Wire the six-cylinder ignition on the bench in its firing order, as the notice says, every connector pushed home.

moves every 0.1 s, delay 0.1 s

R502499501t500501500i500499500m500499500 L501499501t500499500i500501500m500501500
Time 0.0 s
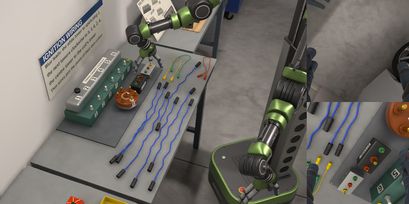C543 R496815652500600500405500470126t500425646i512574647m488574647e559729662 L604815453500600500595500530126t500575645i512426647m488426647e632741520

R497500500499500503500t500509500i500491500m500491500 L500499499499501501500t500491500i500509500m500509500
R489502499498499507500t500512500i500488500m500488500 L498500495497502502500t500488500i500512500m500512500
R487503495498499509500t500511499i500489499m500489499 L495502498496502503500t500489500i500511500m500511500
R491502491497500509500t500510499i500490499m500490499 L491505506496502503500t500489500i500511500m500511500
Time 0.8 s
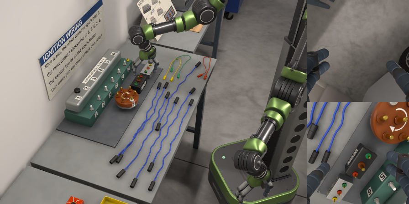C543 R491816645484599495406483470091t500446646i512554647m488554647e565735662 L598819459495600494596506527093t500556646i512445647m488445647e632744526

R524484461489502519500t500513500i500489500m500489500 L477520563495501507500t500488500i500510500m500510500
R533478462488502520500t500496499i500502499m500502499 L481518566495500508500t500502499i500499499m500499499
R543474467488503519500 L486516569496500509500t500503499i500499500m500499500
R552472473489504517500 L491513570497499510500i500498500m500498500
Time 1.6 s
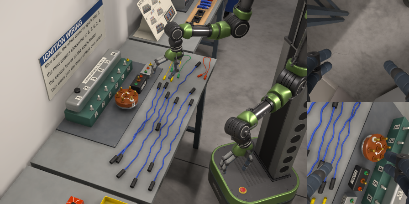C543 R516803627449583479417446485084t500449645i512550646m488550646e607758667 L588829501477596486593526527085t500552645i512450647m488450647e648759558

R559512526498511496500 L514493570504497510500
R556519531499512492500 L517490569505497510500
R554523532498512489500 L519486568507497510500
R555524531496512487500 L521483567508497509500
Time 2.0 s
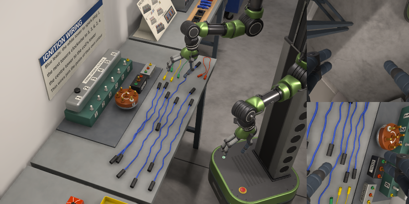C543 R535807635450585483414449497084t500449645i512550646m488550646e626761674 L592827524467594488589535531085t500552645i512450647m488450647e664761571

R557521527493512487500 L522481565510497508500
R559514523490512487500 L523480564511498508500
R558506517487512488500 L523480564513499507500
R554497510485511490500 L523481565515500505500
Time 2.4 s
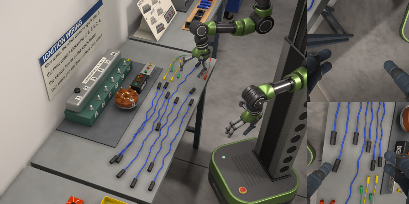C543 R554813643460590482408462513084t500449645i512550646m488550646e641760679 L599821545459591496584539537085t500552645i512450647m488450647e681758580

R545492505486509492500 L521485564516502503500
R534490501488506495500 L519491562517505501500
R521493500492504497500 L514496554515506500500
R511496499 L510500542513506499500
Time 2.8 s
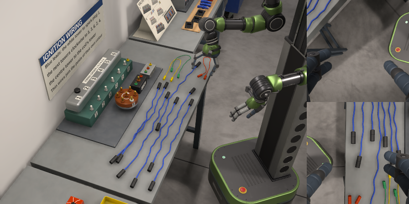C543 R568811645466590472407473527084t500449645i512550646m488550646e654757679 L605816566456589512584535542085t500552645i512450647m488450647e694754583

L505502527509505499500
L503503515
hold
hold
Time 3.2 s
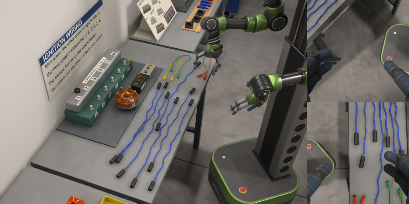C543 R570810645466589470408474528084t500449645i512550646m488550646e657756679 L607816575458588523586531541085t500552645i512450647m488450647e697753581

hold
hold
B501500499
B505503494
B512508486
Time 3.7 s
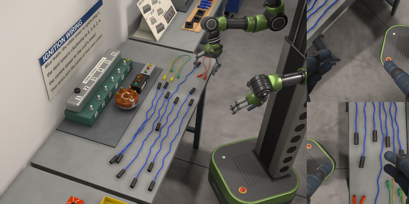C543 R570810645466589470408474529084t500449645i512550646m488550646e657756679 L607817575458588524586530540085t500552645i512450647m488450647e697753581

B520514476
B529519467
B536524458
B543528451
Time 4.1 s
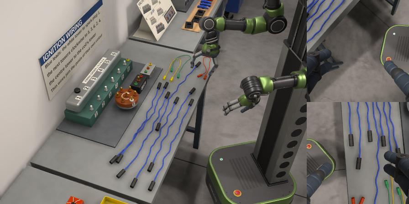C543 R564810644463589473410474536084t500449645i512550646m488550646e654756672 L596816571460588527589531533085t500552645i512450647m488450647e687753571

B548530445
B552532440
B555534436
B557535434
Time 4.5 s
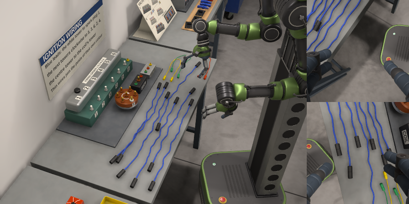C543 R551810641460589480418474551084t500449645i512550646m488550646e646756655 L570817564465588533594530517085t500552645i512450647m488450647e662753550

B558535433
B557535434
B555534436
B552532440
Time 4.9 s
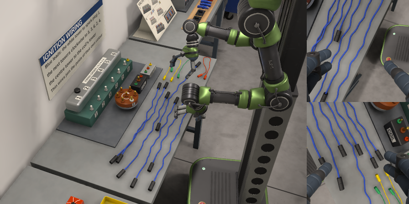C543 R535810642456589488430474566084t500449645i512550646m488550646e631756637 L538817563473588540595530498085t500552645i512450647m488450647e626753531

B548530445
B542527451
B535523458
B528518467
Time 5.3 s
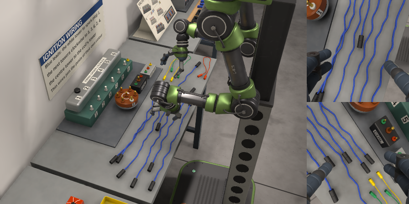C543 R523811645455589496441475577084t500449645i512550646m488550646e616756624 L513817567480588543594530483085t500552645i512450647m488450647e593753520

B520514476
B512508485
hold
hold
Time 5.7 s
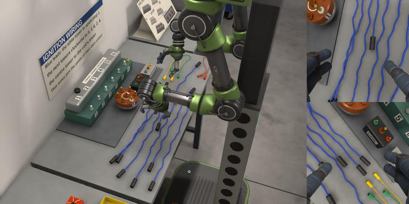C543 R519810647455589499446475581084t500449645i512550646m488550646e609756618 L504817569483588545592530477085t500552645i512450647m488450647e578753517

hold
hold
hold
hold
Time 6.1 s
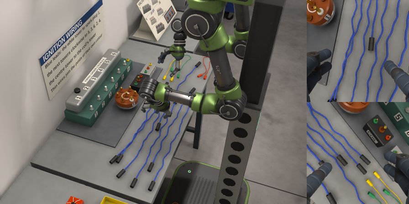C543 R520810647455589498446474580084t500449645i512550646m488550646e609756619 L505816570482588545592531477085t500552645i512450647m488450647e578753517

R498504501502499499500t500505500i500494500m500494500 L493504495498500501500t500495500i500505500m500505500
R500509503504497498500t500512500i500487500m500487500 L488507489496500503500t500488500i500512500m500512500
R501516506507494496500t500512500 L478514480492500505500t500488500
R501523509509491495500t500512500i500488500m500488500 L468519471488499506500t500488500i500512500m500512500
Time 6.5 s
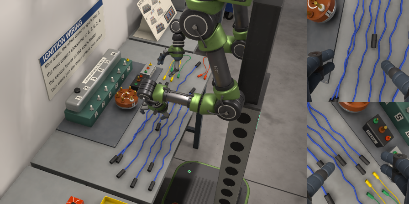C543 R519812648456590500445473579069t500456646i512542646m488542646e609756619 L502818568481588542592531476070t500544645i512457647m488457647e577753518

R501527512511488493500t500512500i500488500m500488500 L459522463485500506500t500488500i500512500m500512500
R500529514512486491500t500512500i500488500m500488500 L453521459483500505500t500488500i500512500m500512500
R499528516512486490500t500512500i500488500m500488500 L450518456482500505500t500488500i500512500m500512500
R500527516512486489500t500508498i500494499m500494499 L448515454482500505500t500496499i500504499m500504499
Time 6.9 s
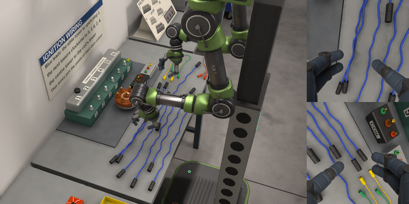C543 R520821652463593505433469567041t500470646i512528647m488528647e606757622 L489825556475593528590533471042t500530646i512470647m488470647e571756523

R500526517512486489500t500503500i500498500m500498500 L448514454481501504500t500486496i500511497m500511497
R501525517513485490500t500506498i500495499m500495499 L450515455479501502500t500498500i500502500m500502500
R501523516513485489500t500515495i500488497m500488497 L456519461479500498500t500490497i500509498m500509498
R501521514512485489500t500502500i500498500m500498500 L464522469480500495500t500503502i500499501m500499501
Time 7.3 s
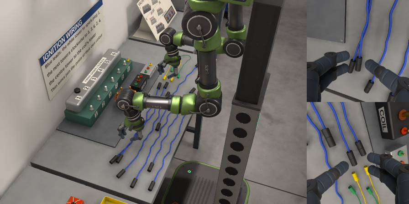C543 R519829658473595513419470551026t500478644i512522646m488522646e600759627 L472830541472596509588529464026t500521644i512478646m488478646e559759528

R500519512511486488500t500507499i500494499m500494499 L475521479483500493500t500495499i500504499m500504499
R500516509509488489500t500492503i500505502m500505502 L484517488487500494500t500505502i500497501m500497501
R500512506507490490500 L492510494i500498501m500498501
R501508504505493493500
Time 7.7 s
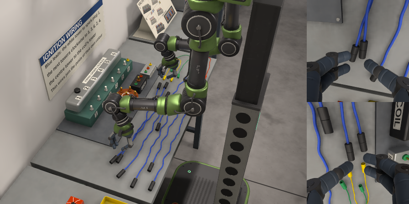C543 R519836662482596521409476535020t500482644i512518646m488518646e595760630 L464837534479597492590516460023t500520644i512480646m488480646e544761531

L501501499
R501501501501498498500
hold
R501500500
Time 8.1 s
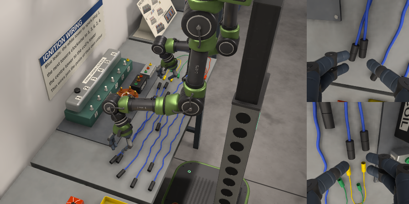C543 R520837662486596523407480530027t500477645i512521647m488521647e592760631 L464838533480597490590515459028t500523645i512478646m488478646e542761531

hold
hold
hold
hold
hold
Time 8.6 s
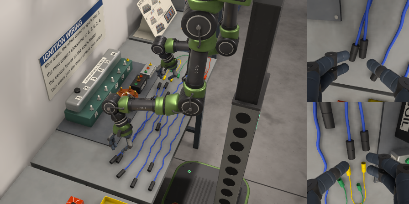C543 R520837663486596523407480529027t500477645i512521647m488521647e591760631 L464838534480597490590515459028t500523645i512478646m488478646e542761531

L502499499
R502499500
L502499499
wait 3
R501502499 L501501500
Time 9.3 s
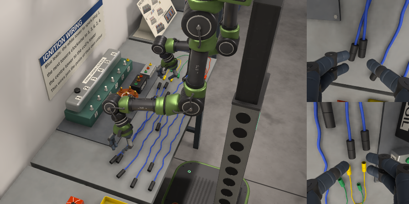C543 R520837663486596523407480529027t500477645i512521647m488521647e592760631 L464838533480597490590515459028t500523645i512478646m488478646e542761531

R501507499e500507500 L501507500e499507500
R501512500e500513500 L501512500e499513500
R501513500e500515500 L501513500e499515500
hold
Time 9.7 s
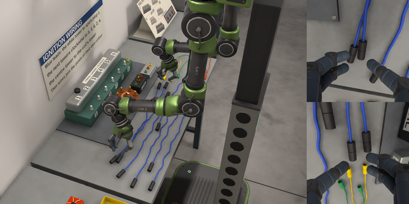C543 R520840662486596523407480529027t500477645i512521647m488521647e592762631 L464840533480597490590515459028t500523645i512478646m488478646e542762531

hold
hold
hold
R501506499499501497500t500501500 L502502500501500502500t500499500
R501512499499501495500t500505499i500496499m500496499 L503505499502501504500t500494498i500505499m500505499
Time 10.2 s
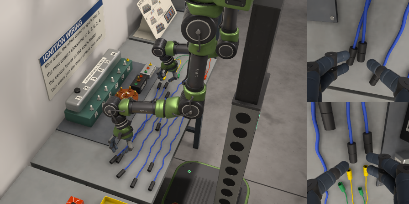C543 R520841662486596523407480529027t500477645i512521647m488521647e592764631 L464842533480597490590515459028t500523645i512478646m488478646e542765531

R500519499498502492500t500502500i500497500m500497500 L505510498503502508500t500497500i500503500m500503500
R500524500497502490500t500505499i500495499m500495499 L506514497505502511500t500494498i500505499m500505499
R500525500497502491500t500511496i500491497m500491497 L506517497505503512500t500486495i500511496m500511496
R500523500497501493500t500501500i500499500m500499500 L506518497505503512500t500498500i500502500m500502500
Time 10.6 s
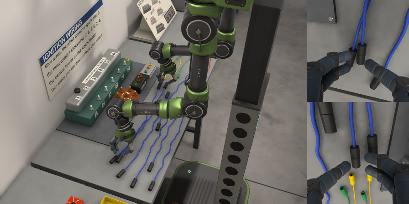C543 R520847662494598521406487531021t500480645i512518646m488518646e586765633 L465844533473596493588522459020t500519644i512482646m488482646e547765530

R499516496t500496502i500503501m500503501 L504517498t500495499i500505499m500505499
R497509493499500497500 L502515499502501505500t500508504i500494503m500494503
R498504492i500504502 L500510500i500495502m500495502
R498502495 Lt500506502
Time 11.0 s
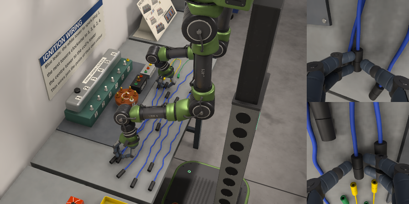C543 R520853661500598519406494533018t500481645i512516646m488518646e580765635 L466850533463593498584533458009t500513643i512487645m488487645e552764530

Ri500503501
Ri500503501 Li500499500
Rt500498500i500504501
Rt500498501
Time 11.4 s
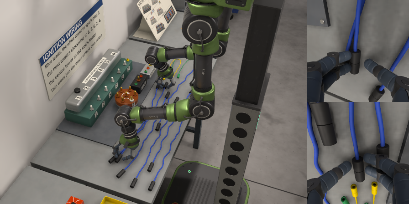C543 R519853660502598519406495533020t500481645i512517646m488518646e579765635 L466851533462593499584534458020t500519645i512481647m488482647e552764530

Li500501500
Rt500498501
Rt500504501i500497501m500496501 Lm500501500
Rt500504500 Lt500495498i500505498m500505498
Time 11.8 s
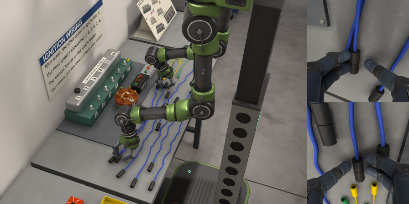C543 R519853660501598519406495533020t500481645i512518646m488518646e579765635 L466851533462593499584534458021t500519645i512480647m488482647e552764530

Rt500505500i500495500m500495500
Rt500506500i500494500m500494500 Li500504499
Rt500501500i500498500m500499500 Lm500501500
Rt500510495i500492497m500491496 Lt500499500
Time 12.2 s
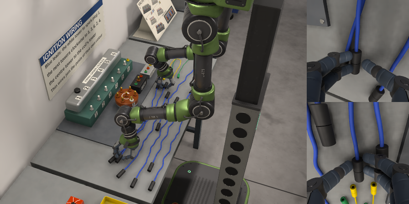C543 R519852660501598519406495533015t500484646i512516647m488515647e579765635 L466851533462593499584534458013t500515644i512483645m488486645e552764530

Rt500521489i500483493m500482492 Li500502500m500501500
Rt500530482i500476488m500475487 Lt500499500
R502502500500500500500t500528484 Li500503500
Lt500499500m500501500
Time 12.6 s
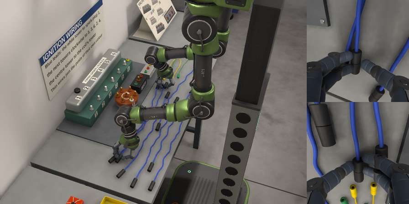C543 R519853660501598519406495533011t500487644i512515646m488514647e579765635 L466851533462593499584534458012t500514644i512483646m488486645e552764530

hold
Lt500499500m500501500
Lm500502500
L501501499t500499500i500503499
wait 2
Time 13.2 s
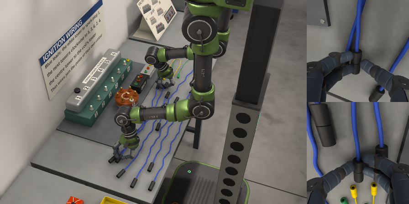C543 R519853660501598518406495533010t500487644i512515646m488514646e579765635 L465851533462593499584534458010t500512643i512484646m488487646e552764530

hold
hold
hold
hold
hold
hold
hold
hold
hold
hold
hold
hold
Rt500526486i500476489
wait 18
Rm500475487
hold
hold
L500501497
L498500492
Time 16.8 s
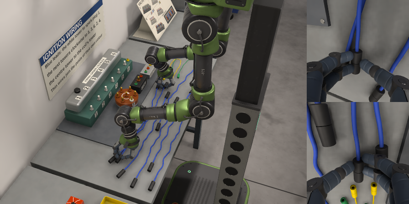C543 R519853660501598518406495533010t500487644i512515646m488514646e579765635 L465851533462593499584534458009t500512643i512484646m488487646e552764530

L496500487
L493500482i500503500
L492500479t500499500m500501500
L491500477
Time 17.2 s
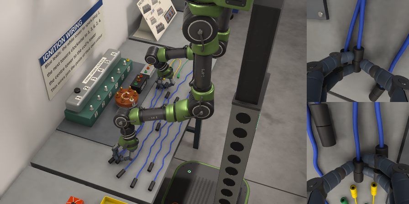C543 R519853660501598518406494533010t500487644i512515646m488514646e579765635 L464851529462593499584534458008t500512643i512486645m488488645e551764530

L491500477m500501500
L491499477t500499500i500503500m500501500
L491500478m500501500
Rt500525487i500476488 L492500479t500499500m500501500
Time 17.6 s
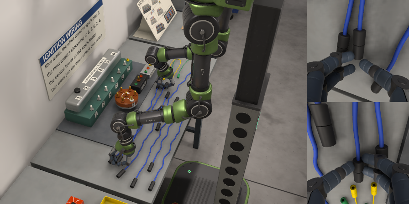C543 R519853660501598518406495533010t500487644i512515646m488514646e579765635 L461851522462593499584534458006t500511643i512486646m488489645e549765531

L493500483t500498500i500502499m500502500
L496499489t500504502i500499501m500497501
Lt500504502
hold
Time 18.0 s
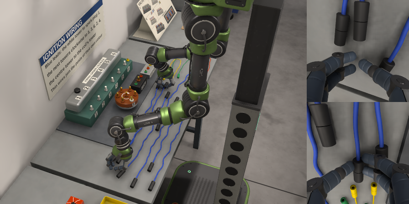C543 R519853660501598519406495533010t500487644i512514646m488514646e579765635 L459851516462593499584534458004t500510644i512489646m488490646e546765531

hold
hold
hold
R501500500500500500500
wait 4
Lt500503500i500497500m500497500
Rt500521490i500479490m500478489 Lt500507500i500494500m500494500
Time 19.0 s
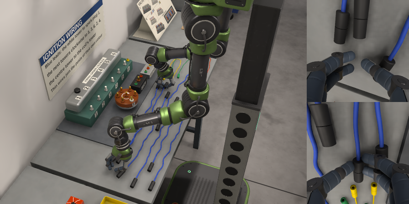C543 R519853660501598518406494533010t500487644i512514646m488514646e579765635 L459851516462593499584533458010t500514645i512487647m488487646e546765531

Rt500517493i500482492m500481491 Li500494500
hold
Lt500504500
L501501502499500498500t500503501
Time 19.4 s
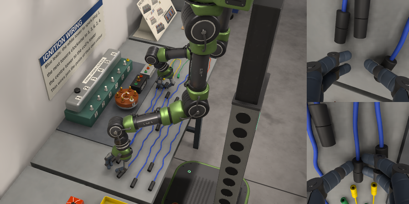C543 R519853660501598518406495533011t500486645i512514646m488513646e579765635 L458851516463593498584533458020t500519645i512481647m488482646e546765531

L501501504498499495500t500503501
L502502508496498491500
L502502512494497487500
L501502514493497484500
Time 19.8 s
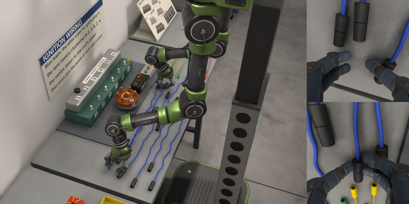C543 R519853660501598519406495533011t500486645i512514646m488513646e579765635 L459851517469595495587527458022t500520645i512481647m488481646e543765531

L501502515493497483500
L503502515495497486500
Rt500520491i500482492m500481491 L505502515496498490500
L507502516
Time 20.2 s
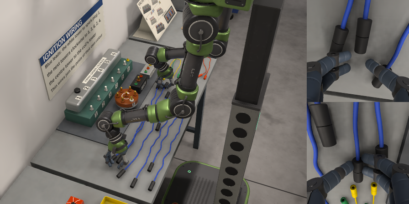C543 R519853660501598519406495533011t500486645i512514646m488513646e579765635 L460852522485598487591508460023t500521646i512481647m488481646e533764531

Rt500522489i500480490m500479489 L508502518
Rt500523489i500479490 L508502518
Rt500518492i500483493m500482492 L509502518
L508501517
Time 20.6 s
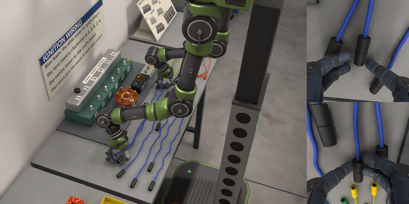C543 R519853660501598519406495533011t500486645i512514646m488513646e579765635 L462853527489598486592505460023t500521645i512481646m488481646e531764532

L508501517i500499500
L507501517
L507501515
L506501511
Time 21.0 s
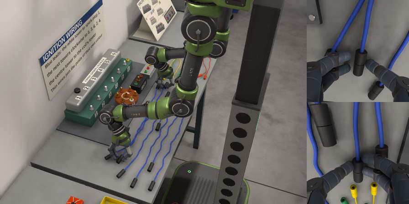C543 R519853660501598519406495533011t500486645i512514646m488513646e579765635 L464853533489598486592505460023t500521645i512481646m488481646e533764533

Lt500500501
hold
hold
hold
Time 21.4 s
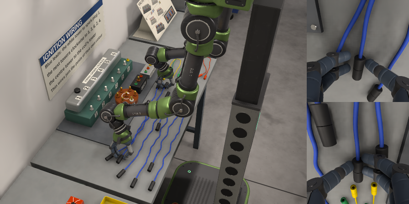C543 R519853660501598519406495533011t500486645i512514646m488513646e579765635 L465852535489598486592504460022t500520646i512481646m488481646e533764533

Lt500497500i500502500m500502500
Lt500494500i500505500m500504500
hold
Lt500494500i500505500m500504500
Lt500499500i500502500m500499500
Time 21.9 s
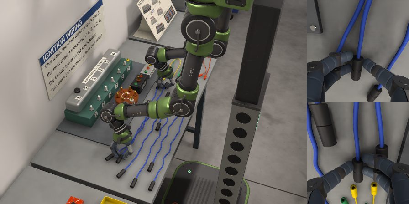C543 R519853660501598518406495533011t500486645i512514646m488513646e579765635 L465852535489598486592504460015t500516646i512484647m488484647e533764533

Lt500490496i500507498m500507498
L500502500t500479489i500516493m500516493
Rt500521490i500481491m500480490 Lt500470482i500524489m500524489
Rt500520491i500482492m500481491
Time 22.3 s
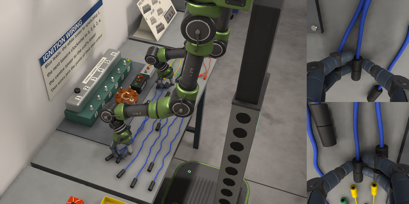C543 R519853660501598518406495533011t500486645i512514646m488513646e579765635 L465853535489598486592505460011t500513645i512485646m488485646e533764533

L501501500t500473485i500524489
Rt500518492i500483493m500482492 Lm500524489
R501496500500500501500 L501497500
R501492499501499503500 L501493501501500501500
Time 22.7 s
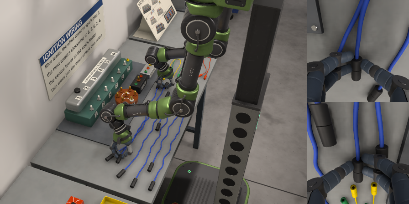C543 R519853660501598519406495533011t500486645i512514646m488513646e579765635 L465853535489598486592505460010t500512644i512485646m488485646e533764533

R501487498502499505500 L502488501501500502500t500475486i500523489m500523489
R501484497502499506500 L502484501501501503500t500481491i500519492m500519492
R501483497502499506500 L502483501t500482492i500517493m500517493
R501484497502499505500 L502484502501501502500
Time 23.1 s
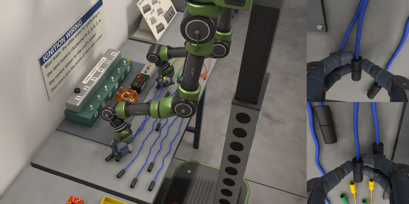C543 R519849660496598520406489532011t500486645i512514646m488513646e583765634 L465849535487598487591507460010t500512644i512485646m488485646e536765532

R501489498502499504500 L502489501
L501494501
R501498500500500501500 L500497500500500501500
hold
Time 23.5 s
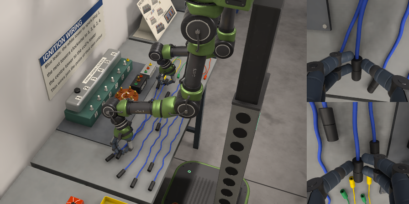C543 R519845659491597522406485530011t500486645i512514646m488513646e588765633 L466846536485598488591508459011t500513644i512485646m488485646e538765532

hold
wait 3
R500500500 L500500500
hold
hold
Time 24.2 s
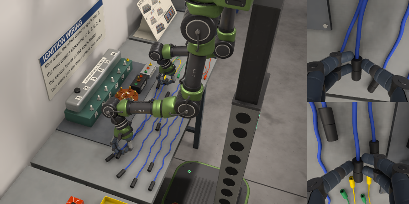C543 R519845659491597521406485531011t500486645i512514646m488513646e588765633 L465846536485598488591509459011t500513644i512485646m488485646e539765532

hold
hold
R500497499498501502500 L502496502502498501500
R499495499496502504500 L502493504504497503500
R498491500493504508500 L503487508508495506500
